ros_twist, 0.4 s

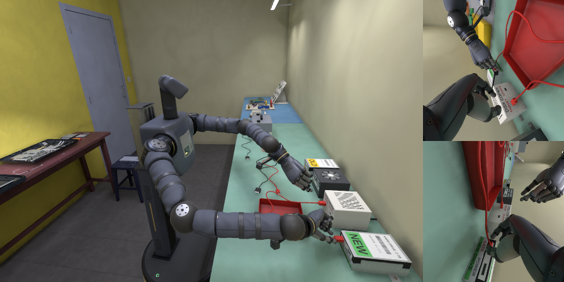R 738 -323 49, 81 6 -59, -5 100 4, 8, tips 15 30 124, 15 63 125, 6 44 70, -10 40 64, -21 39 58. L 685 -149 122, 75 15 -64, -15 99 6, 11, tips 15 -29 124, 15 -65 125, 6 -43 74, -10 -40 66, -21 -39 60. Base. Camera 522 -932 627, -26 89 -37, 97 25 -6

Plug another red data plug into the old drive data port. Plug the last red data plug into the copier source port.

right_twist: {linear: {x: -0.017, y: -0.003, z: 0.027}, angular: {x: 0.00, y: 0.00, z: 0.00}}
right_gripper: {position: 0.012}
right_thumb: {thumb_x: 0.000, thumb_y: 0.003, thumb_z: 0.000}
right_index: {index_x: 0.000, index_y: 0.000, index_z: 0.000}
right_middle: {middle_x: 0.000, middle_y: 0.000, middle_z: 0.006}
right_ring: {ring_x: 0.000, ring_y: 0.000, ring_z: 0.000}
right_little: {little_x: -0.001, little_y: -0.001, little_z: 0.003}
left_twist: {linear: {x: 0.000, y: -0.004, z: -0.001}, angular: {x: 0.00, y: 0.00, z: 0.00}}
left_gripper: {position: 0.010}
left_thumb: {thumb_x: 0.000, thumb_y: 0.000, thumb_z: 0.000}
left_index: {index_x: 0.000, index_y: 0.000, index_z: 0.000}
left_middle: {middle_x: 0.000, middle_y: 0.000, middle_z: 0.000}
left_ring: {ring_x: 0.000, ring_y: 0.000, ring_z: 0.000}
left_little: {little_x: 0.000, little_y: 0.000, little_z: 0.000}
cmd_vel: {linear: {x: -0.001, y: 0.000}, angular: {z: -0.002}}
